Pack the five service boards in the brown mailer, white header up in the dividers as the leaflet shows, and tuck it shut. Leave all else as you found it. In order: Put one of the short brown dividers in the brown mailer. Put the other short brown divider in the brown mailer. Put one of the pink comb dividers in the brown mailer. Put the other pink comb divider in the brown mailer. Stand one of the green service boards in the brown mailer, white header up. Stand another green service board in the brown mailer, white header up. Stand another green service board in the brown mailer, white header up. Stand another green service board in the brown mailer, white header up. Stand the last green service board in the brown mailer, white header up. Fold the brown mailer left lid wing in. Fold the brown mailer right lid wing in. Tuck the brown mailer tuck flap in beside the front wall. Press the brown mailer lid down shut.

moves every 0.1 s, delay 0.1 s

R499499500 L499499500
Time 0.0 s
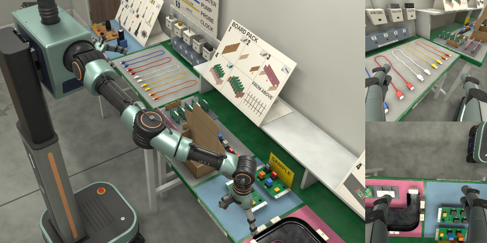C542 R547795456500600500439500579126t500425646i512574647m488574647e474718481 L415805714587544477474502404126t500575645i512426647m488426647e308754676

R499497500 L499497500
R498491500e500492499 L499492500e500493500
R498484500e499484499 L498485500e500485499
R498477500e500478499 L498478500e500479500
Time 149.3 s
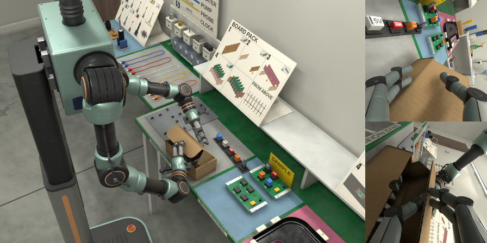C542 R499804548506500600468405502000t500496643i512512644m488512645e443748469 L523812564540555427496421438051t500534645i512467647m488465647e432743585

R500501501498500501500t500514492i500491496m500485494 Lm500505499
R499503500497500503500t500505498i500497499m500495499 L497499499500501499500m500506499
R498505499496500506500t500499500i500501500m500501500 L496499499502503496500
R497505500493500511500t500498500i500502500m500501500 L496500499503504495500
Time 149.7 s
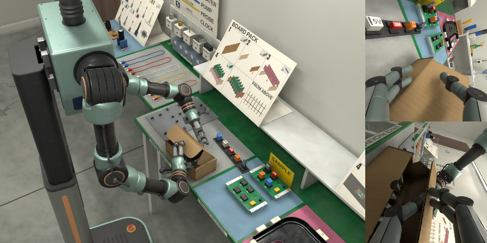C542 R499805548506501600470405503000t500496644i512512644m488512645e443748468 L523812564541555427494422438051t500534645i512467647m488465647e432743585

R496504502490501517500t500497500i500503500m500501500 L496500499503504496500m500506499
R495503503487501522500t500496500i500504500m500501500 L496499499502504496500m500506500
R494503503485501525500t500485501i500508501m500505500 L496499498502504495500
R493504502484501527500t500482501m500504500 L496500499502504495500
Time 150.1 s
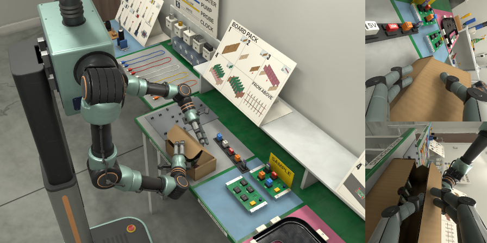C542 R498807548505515599491402515008t500492644i512515645m488520647e438748467 L522812564540555427485425435050t500534645i512467647m488466646e431743585

R493505502484501527500t500486501i500503501 L496500498502504496500
R493505501484501526500t500495500i500501501m500497499 L496500498503503496500m500506499
R494505501485501523500t500501500m500494499 L496500498503503495500
R495505501488501519500m500493499 L496500498502504495500
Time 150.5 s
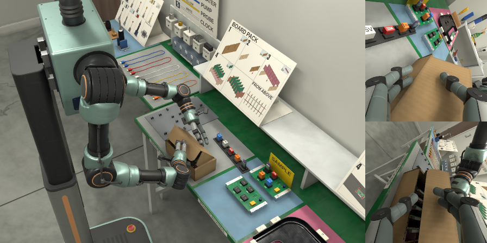C542 R495809548495538593531412537032t500476645i512521646m488529647e434747467 L521813563540555427475430433050t500534645i512467647m488467647e430743584

R496506501492501514500m500493499 L496500498502504496500
R498505501495500508500m500493499 L496500498502504496500
R499504501m500494499 L496500498502504496500
R500502500 L497499498502502497500
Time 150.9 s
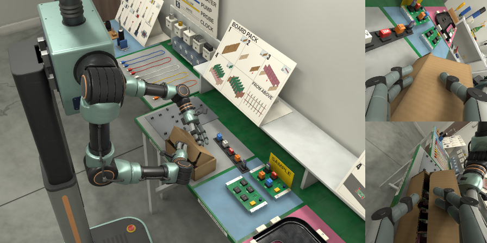C542 R493811548489545589544422545027t500478645i512521646m488523646e435747469 L520813563540555427466435432050t500534645i512467647m488467647e430744584

Rm500498500
hold
Rm500500501 Lm500504499
R500501500m500501501 L498500499500501500500
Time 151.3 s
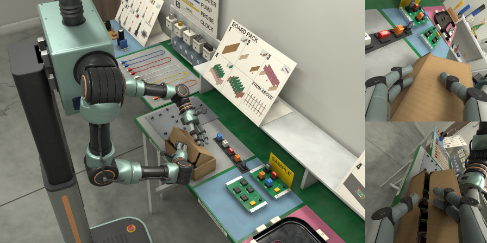C542 R493812548489545589545423545026t500478645i512521646m488521646e435747469 L520813563540555427464436432050t500534645i512467647m488468647e429744583

R501504501499499500500m500502501 L496501498502504496500
R502507502499498500500m500502501 L494501498505507491500t500500501
R501507502m500503501 L493501498506508490500
R499506501m500504501 L493503498505507492500m500503499
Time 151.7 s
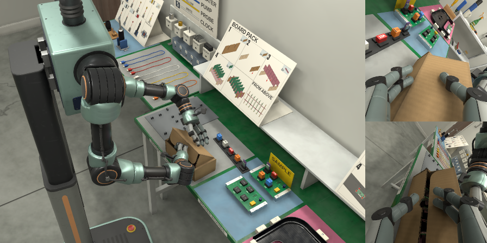C542 R494814548487546588544423546025t500478645i512521646m488519646e437748470 L519813563541555427455443432049t500534646i512467647m488469646e428744583

R498504500m500506501 L493503499504507492500m500502499
R499502500m500507502 L493504499504506493500m500501500
R499500500m500508502 L492504499505506494500t500501500
R498498499m500509502 L492505499505506494500m500500501
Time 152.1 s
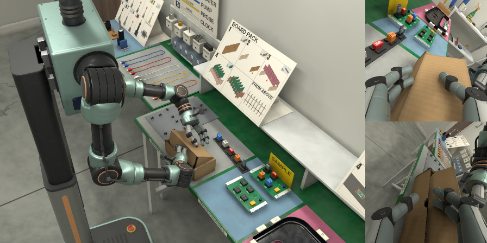C542 R493816548487546588544423546025t500478645i512521646m488519646e438748470 L519813562541554427444452433047t500533646i512467647m488470646e428744583

R496497498m500509502 L492505500504505494500t500502500m500499501
R494497497m500510501 L492505500504505495500m500498500
R490496494m500508501 L493505499505504494500
R488494492 L494505499505502494500t500502500
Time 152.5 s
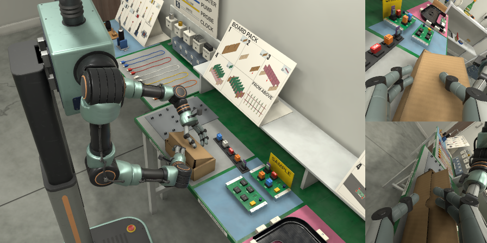C542 R491816546487546588544423546029t500478645i512521646m488527647e436748469 L517814562540555427436460435049t500533646i512467647m488468647e427745583

R490495493m500496500 L495503499504500496500
Rm500493499 L496502499502500498500
Rm500493499 Lt500502500
hold
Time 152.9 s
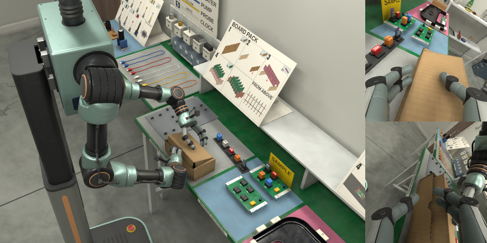C542 R488814544487546588544423547028t500478645i512521646m488524647e432747467 L516814562543555429434466433049t500534645i512467647m488467646e424745581

hold
hold
R498490488m500499500 L494503498504500496500
R498481476 L492506497506500491500
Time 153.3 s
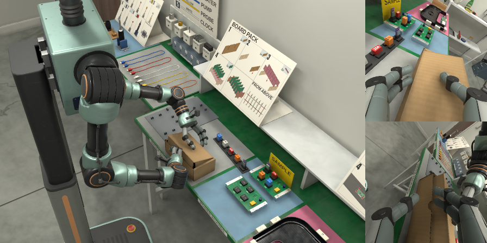C542 R488814544487546588544423546026t500478645i512521646m488522647e432747467 L517815562544555429433467433050t500534645i512467647m488467646e424745581

R498477470 L492507496507500490500
R498477471 L494507496507500490500
R498480474 L495506497506500491500m500502500
R499482477 L496507498505500493500
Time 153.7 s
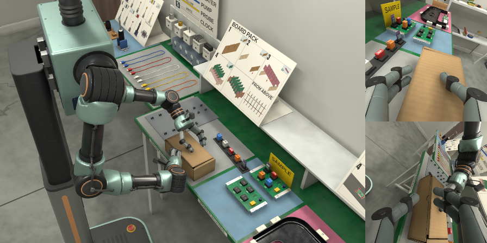C542 R487805532487546588544423547026t500478645i512521646m488521647e428745456 L515817561552555434430484431051t500534645i512467647m488465646e419747578

R499485483 L497506498504500495500m500504500
R499489487 L497504499503500497500
R499494493 Lt500501500i500501500m500502500
L497505499502500499500t500496500i500503500m500503500
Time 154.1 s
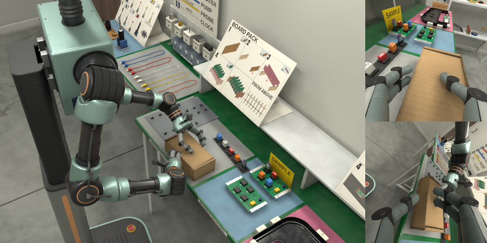C542 R487799525487546588544423547026t500478645i512521646m488521647e427742446 L515817561556554437429491430051t500535645i512467647m488465647e416747577

Lt500492499i500506499m500506499
Lt500492499i500506499m500507499
hold
Lt500495499i500501500m500506499
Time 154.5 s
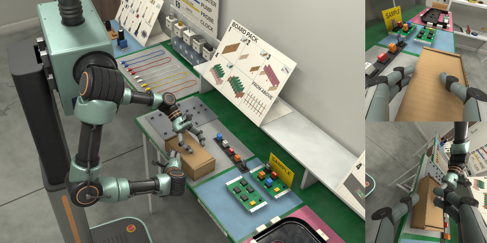C542 R487799525487546588544423547026t500478645i512521646m488521647e427742445 L515817561556553437429491430048t500533645i512472646m488464647e416747577

Lt500496500i500499500m500505499
Lt500497500i500498500m500504499
Lt500498501i500497501m500504500
Lm500503500
R500500501 Lt500499500
Li500499500
Li500499500
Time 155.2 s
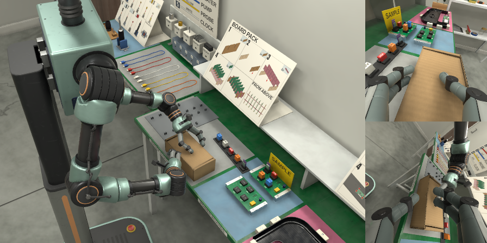C542 R487799525487546588544423546026t500478645i512521646m488521647e427742445 L515817561556553436429491430049t500533645i512470647m488464647e416747577

hold
L498503500i500499500
L499499500
L498490503
L497478509t500498500i500501500
L492467515t500501501i500498500
